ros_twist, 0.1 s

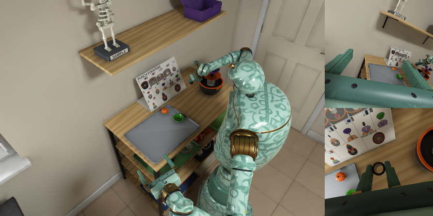R 380 -492 244, 45 -39 -80, -66 -75 -1, 27. L 382 422 499, 70 -71 -7, -69 -70 16, 110. Base. Camera 182 870 1289, 22 -68 -70, -96 -27 -4

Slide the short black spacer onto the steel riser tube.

right_twist: {linear: {x: -0.130, y: -0.191, z: 0.073}, angular: {x: 0.00, y: 0.01, z: -0.40}}
right_gripper: {position: 0.022}
left_twist: {linear: {x: 0.000, y: 0.000, z: 0.000}, angular: {x: 0.00, y: 0.00, z: 0.00}}
left_gripper: {position: 0.110}
cmd_vel: {linear: {x: 0.000, y: 0.000}, angular: {z: 0.00}}
